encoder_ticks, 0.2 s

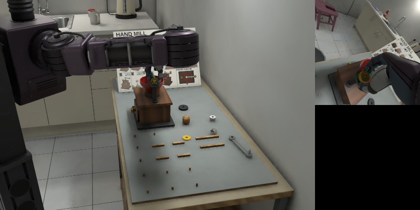R joints 102 58 -108 109 119 -53 -46, 438 -137 210, -1 -1 -100, 9 100 -1, 32, tips 13 17 105, 20 61 105, 5 62 105, -9 34 55, -18 33 50. Torso joints 688. Base. Camera -318 -889 656, 63 62 -46, 70 -72 0
3209,2706,822,3288,3403,1446,1530,32,13,17,105,20,61,105,5,62,105,-9,34,55,-18,33,50,688,0,0,2048

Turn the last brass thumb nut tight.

3154,2620,880,3151,3525,1237,1175,22,13,22,105,20,58,105,5,57,105,-9,34,56,-18,33,50,690,0,0,2048
